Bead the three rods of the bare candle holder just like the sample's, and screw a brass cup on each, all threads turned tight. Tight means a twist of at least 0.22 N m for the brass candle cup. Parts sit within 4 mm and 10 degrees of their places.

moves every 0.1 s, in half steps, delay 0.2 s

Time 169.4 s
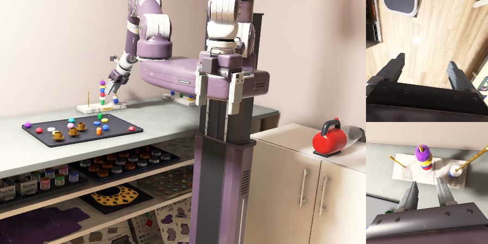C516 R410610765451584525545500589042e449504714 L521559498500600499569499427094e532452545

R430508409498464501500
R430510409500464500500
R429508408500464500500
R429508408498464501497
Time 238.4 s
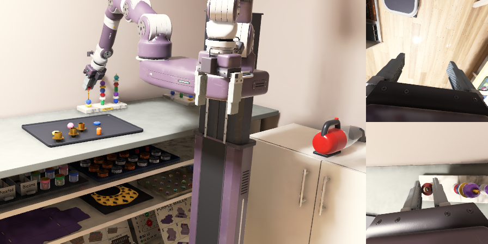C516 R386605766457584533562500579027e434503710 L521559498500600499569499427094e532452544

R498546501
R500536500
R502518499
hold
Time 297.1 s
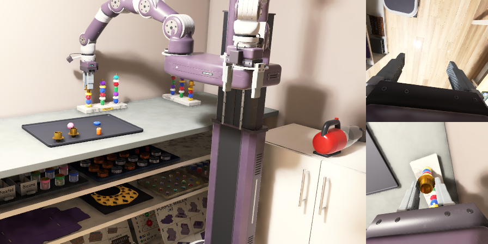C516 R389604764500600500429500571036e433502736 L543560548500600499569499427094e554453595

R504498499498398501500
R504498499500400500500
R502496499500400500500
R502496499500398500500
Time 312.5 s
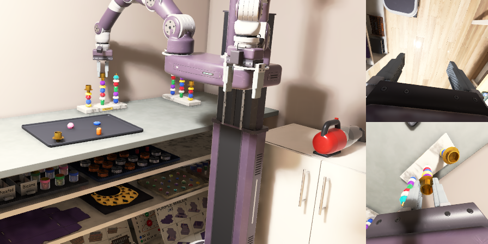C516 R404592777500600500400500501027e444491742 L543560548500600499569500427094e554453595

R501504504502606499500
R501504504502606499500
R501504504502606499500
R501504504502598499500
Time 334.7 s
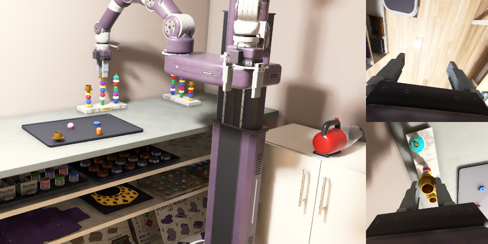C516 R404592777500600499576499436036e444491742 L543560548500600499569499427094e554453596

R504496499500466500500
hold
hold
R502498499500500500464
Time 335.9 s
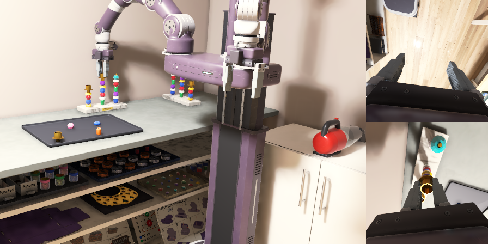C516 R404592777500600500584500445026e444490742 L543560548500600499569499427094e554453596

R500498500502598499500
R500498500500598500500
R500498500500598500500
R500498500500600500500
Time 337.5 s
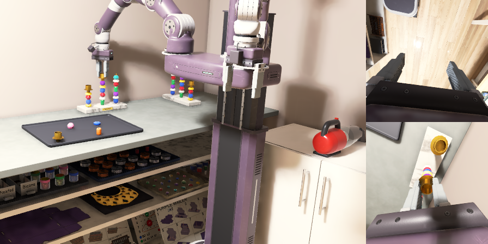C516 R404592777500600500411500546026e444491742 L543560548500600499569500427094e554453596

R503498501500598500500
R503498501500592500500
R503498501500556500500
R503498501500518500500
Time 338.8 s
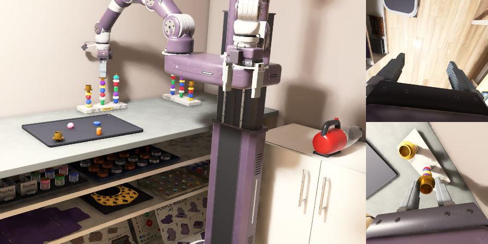C516 R404592778500600500472500596036e444491742 L543559548500600499569499427094e554453596

R504498499500402500500
R502498499500402500500
R502498499500402500500
R502498499498402501500
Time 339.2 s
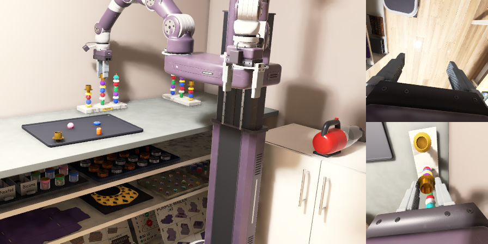C516 R404592777500600500418500557036e444491742 L543560548500600499569499427094e554453596

R502496499498402501500
R502496499500402500500
R501498497500400500500
R501498497500402500500
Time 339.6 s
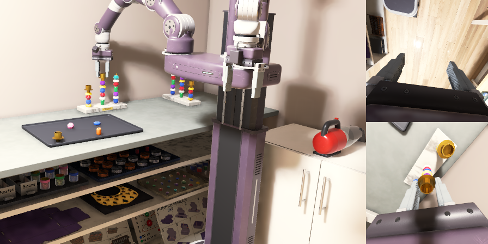C516 R404592778500600500401500484036e444491742 L543560548500600499569499427094e554453596

R502498499500402500500
R502498499498402501500
R502498499498402501500
R502498499500402500500
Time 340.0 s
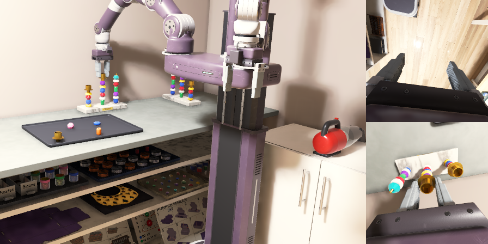C516 R403592777500600500439500421036e444491742 L543560548500600499569499427094e554453596

R504498499500402500500
R504498499500400500500
R502498499500402500500
R501496497500402500500
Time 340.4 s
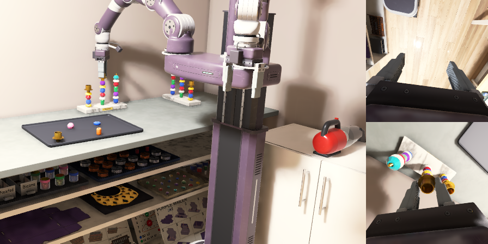C516 R404592777500600500511500401036e444491742 L543560548500600499569499427094e554453596

R501498497498402501500
R502498499498400501500
R502498499501402502500
R502498499501424502500
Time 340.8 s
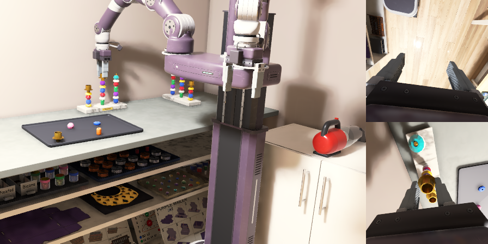C516 R403592777500600499576499435036e444491742 L543560548500600499569499427094e554453596

R504498499500464500500
hold
hold
R502498499500500500464
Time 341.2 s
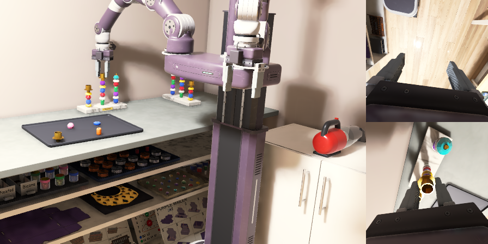C516 R404592777500600500597500475036e444491742 L543560548500600499569499427094e554453596

hold
hold
hold
R502496499500508500500
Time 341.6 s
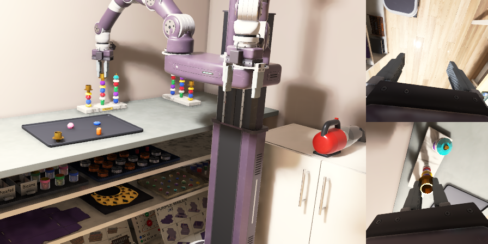C516 R404592777500600500597500475026e444491742 L543560548500600499569499427094e554453596

R502496499500544500500
R502496499500580500500
R500496500500594500500
R500496500502598499500
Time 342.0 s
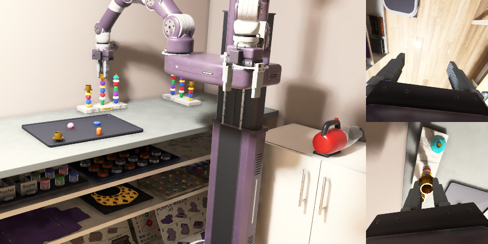C516 R404592777500600500583500445026e444491742 L543560548500600499569499427094e554453596

R500496500502598499500
R500496500500598500500
R500496500500598500500
R500496500502600499500
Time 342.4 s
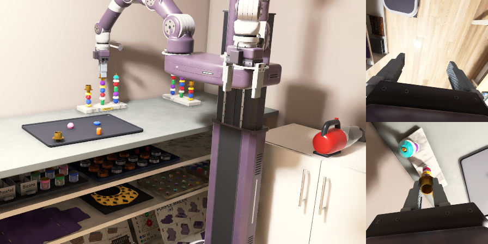C516 R404592777500600500523500403026e444491742 L543560548500600499569500427094e554453596

R500496500502598499500
R500496500501596502500
R500496500503598501500
R500496500502598499500
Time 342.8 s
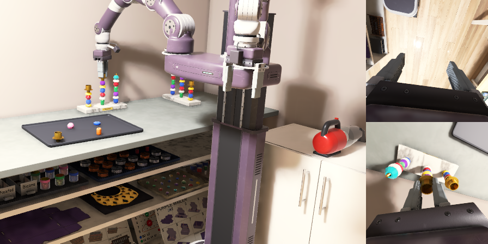C516 R404592777500600500449500414026e444491742 L543560548500600499569500427094e554453596

R501496502500598500500
R501496502503598501500
R501496502503600501500
R503496501502600499500
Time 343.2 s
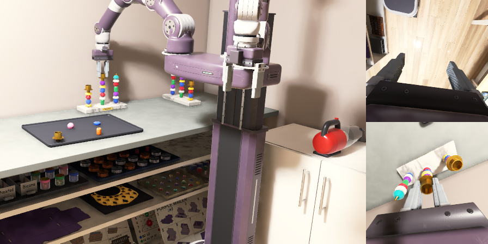C516 R404592777500600500404500472026e444491742 L543560548500600499569499427094e554453596

R501496502500598500500
R503496501500598500500
R503496501502598499500
R503496501502598499500
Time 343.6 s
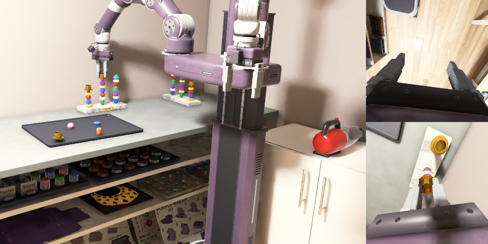C516 R404592777500600500412500547026e444491742 L543560548500600499569499427094e554453596

R503496501502598499500
R503496501500592500500
R503496501500556500500
R503496501500518500500
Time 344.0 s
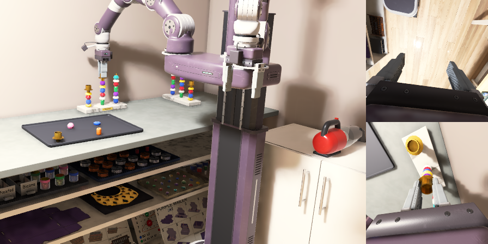C516 R404592777500600500466500594026e444491742 L543560548500600499569499427094e554453596

hold
hold
R503496501500498500510
hold
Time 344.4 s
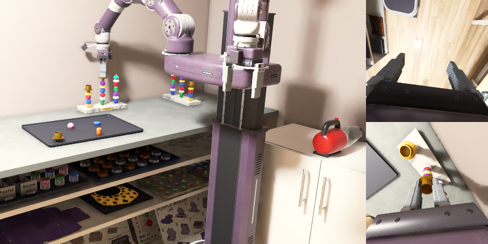C516 R404592777500600500474500597026e444491742 L543560548500600499569499427094e554453596

hold
hold
R501498497500492500500
R501498497500456500500
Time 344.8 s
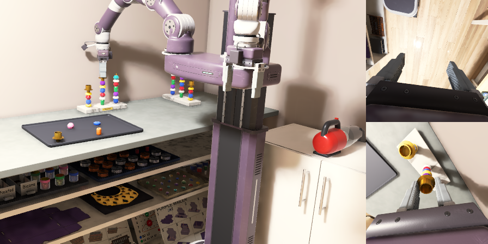C516 R404592778500600500474500596036e444491742 L543560548500600499569499427094e554453596

R501498497500418500500
R504498499500402500500
R504498499500400500500
R502498499498398501500
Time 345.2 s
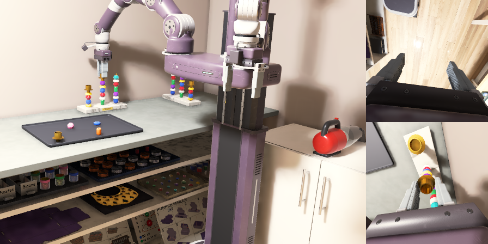C516 R404592777500600500429500570036e444491742 L543560548500600499569499427094e554453596

R502498499498398501500
R502498499500400500500
R502498499500398500500
R502496499498398501500
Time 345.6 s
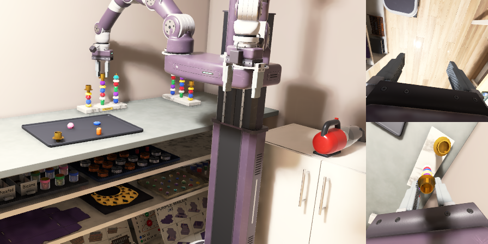C516 R404592777500600500400500499036e444491742 L543560548500600499569499427094e554453596

R502496499498398501500
R502498499500398500500e497494503 Le500502500
R502498499500400500500
R501500497500400500500
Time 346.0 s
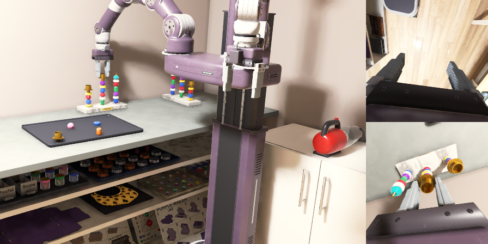C516 R404591777500600500430500428036e444490742 L543560548500600499569500427094e554453596

R501498497500400500500
R502496499498398501500
R502498499498406501500
R504498499501442502500
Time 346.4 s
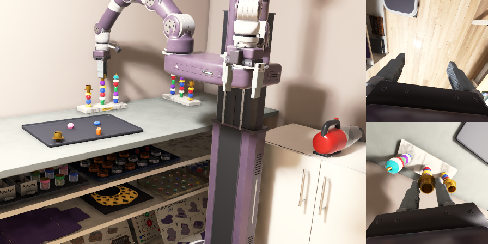C516 R403592777500600500501500400036e444490742 L543560548500600499569499427094e554453596

hold
hold
hold
R502498499500500500464
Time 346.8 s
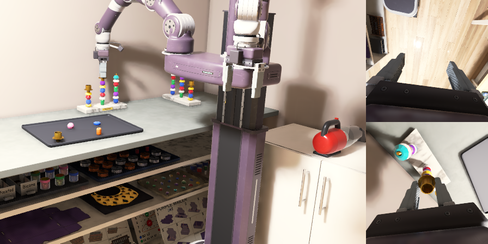C516 R404592777500600500526500404036e444490742 L543560548500600499569499427094e554453596

hold
hold
R500498500
R500498500500524500500
R500498500500566500500
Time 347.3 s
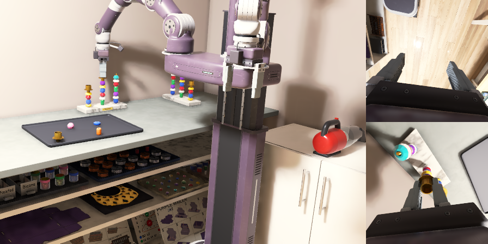C516 R404592777500600500527500404026e444490742 L543560548500600499569500427094e554453596

R500498500500594500500
R500498500500602500500
R500498500500602500500
R500498500502602499500
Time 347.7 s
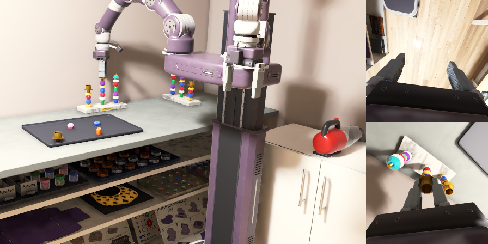C516 R404592777500600500474500403026e444490742 L543560548500600499569500427094e554453596

R500498500502604499500
R500498500500602500500
R502498499500580500500
R502498499500538500500
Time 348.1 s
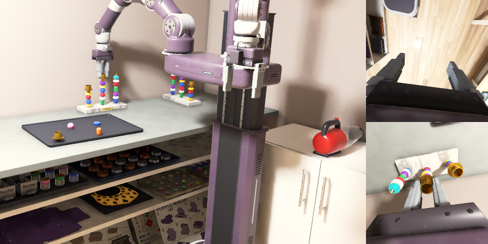C516 R404592777500600500414500449027e444490742 L543560548500600499569500427094e554453596

hold
hold
hold
R502498499500526500500
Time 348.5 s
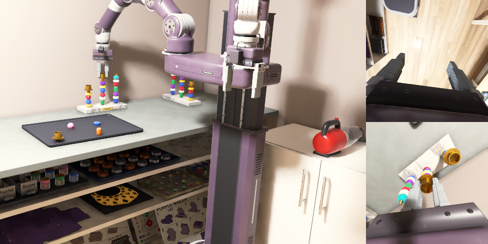C516 R404592778500600500404500474026e444490742 L543560548500600499569500427094e554453596

R502498499500546500500
R501498497502534499500
hold
R501498497500504500500
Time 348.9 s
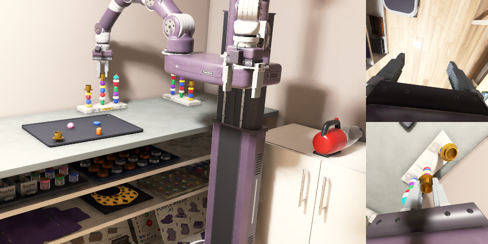C516 R404592778500600500400500494026e444490742 L543560548500600499569499427094e554453596

hold
R501498497500506500500
R501498497500534500500
R501498497500564500500
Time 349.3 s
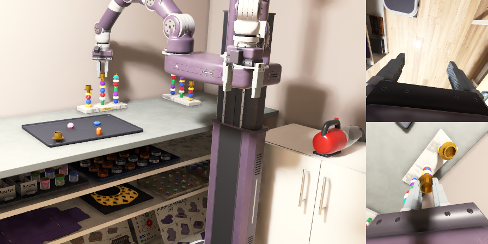C516 R404592778500600500400500497026e444490742 L543560548500600499569499427094e554453596

R501498497500576500500
R502498499500578500500
R502498499500576500500
R500498500501570497500
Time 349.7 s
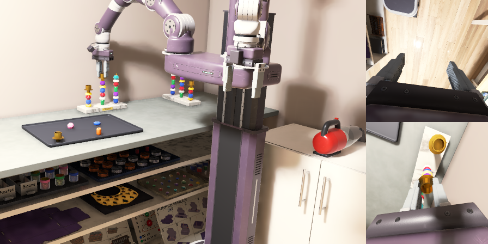C516 R404592777500600500412500548027e444490742 L543560548500600499569500427094e554453596

R502498499501544497500
R502498499500516500500
hold
hold
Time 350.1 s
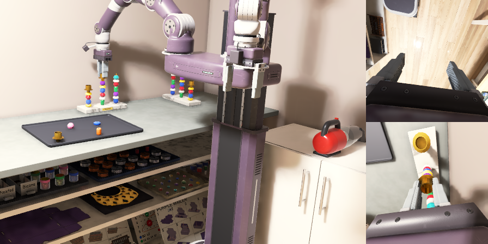C516 R404592777500600500433500574027e444490742 L543560548500600499569500427094e554453596

R500498500500500500515
hold
R502498499
hold
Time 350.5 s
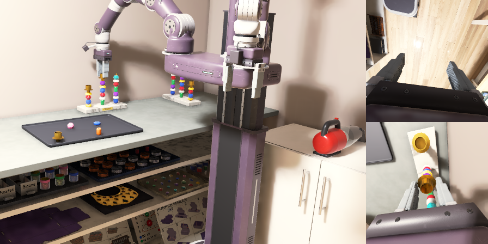C516 R403592777500600500433500574042e444491742 L543560548500600499569499427094e554453596

R504484499
R502462499500496500500
R500452489500486500500
R499458475500474500500
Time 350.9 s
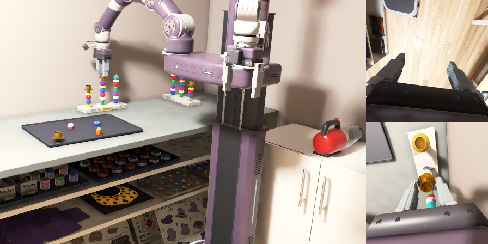C516 R403588778500600500432500573042e444488741 L543559548500600499569499427094e554453596

R498474462500466500500
R496494452500462500500
R495508444499462498500
R493514438497462499500
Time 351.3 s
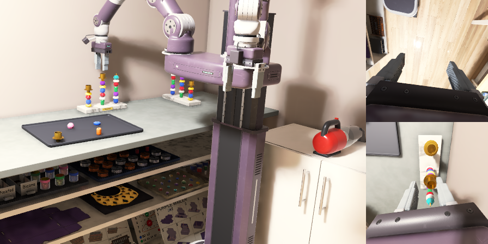C516 R403583770500600501416499554042e445482736 L543560548500600499569499427094e554453596

R493516434498462501500
R493518434500462500500
R493516434500464500500
R493516434498464501500
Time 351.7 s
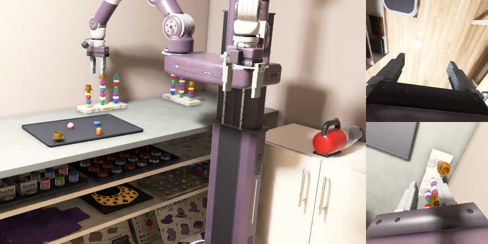C516 R401587756500600501404500528042e442480729 L543560548500600499569499427094e554453596

R493516434498462501500
R493516434498462501500
R493516434498462501500
R494516436500462500500
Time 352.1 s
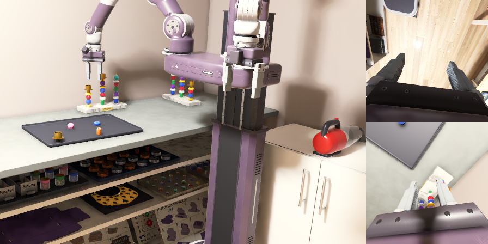C516 R399591741500600501400500499042e439480722 L543560548500600499569499427094e554453596

R494516436500464500500
R493516434498464501500
R494516436498464501500
R494516436498462501500
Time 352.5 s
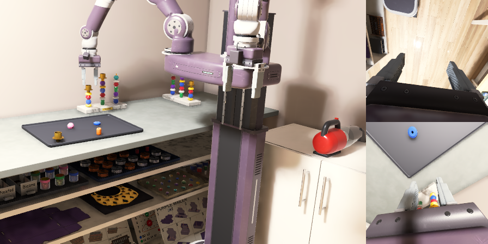C516 R397595726500600501405500470042e436481714 L543560548500600499569499427094e554453596

R493516434498462501500
R494516436500464500500
R494516436500464500500
R494516436498462501500
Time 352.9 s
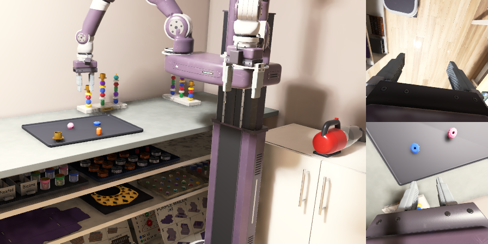C516 R395599712500600501417501444042e433484705 L543560548500600499569499427094e554453596

R494516436498462501500
R492518436498464501500
R492516436498464501500
R494516436498462501500
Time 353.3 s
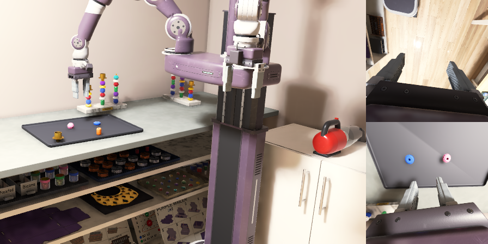C516 R393603697500600501437501423042e430487696 L543560548500600499569499427094e554453596

R492516436498462501500
R492516436500462500500
R492516436500464500500
R494516436498464501500
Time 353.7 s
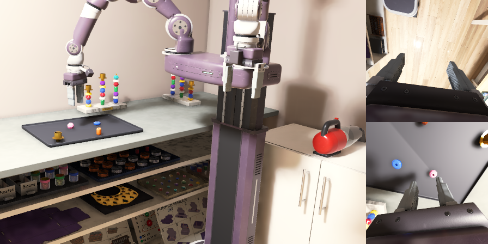C516 R391607682500600501462501407042e428492687 L543560548500600499569499427094e554453596

R494516436498462501500
R492516436498462501500
R492518436498462501500
R492518436498464501500
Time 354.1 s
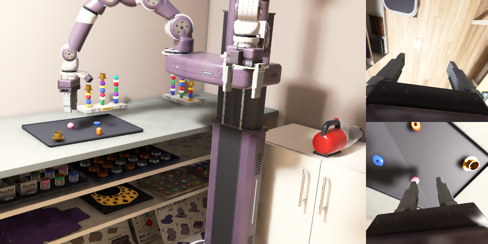C516 R389611667500600501491501400042e427497677 L543560548500600499569500427094e554453596

R492516436498464501500
R494516436498462501500
R494516436498462501500
R493516438498464501500
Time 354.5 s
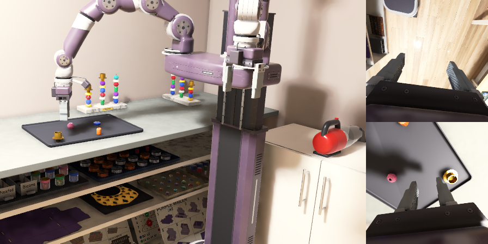C516 R387616653500600500520500402042e427504668 L543560548500600499569500427094e554453596

R494514446500468500500
R494512457500476500500
R495506472498484501500
hold
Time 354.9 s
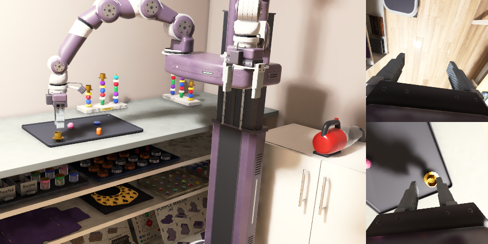C516 R386619640500600501543501410042e428511661 L543560548500600499569500427094e554453596

R502498499
hold
hold
R501516502
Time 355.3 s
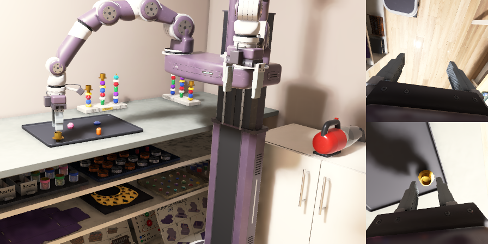C516 R386620639500600500545500411042e428512661 L543560548500600499569500427094e554453596

R500534504
R500538504
R501534504
R503518503
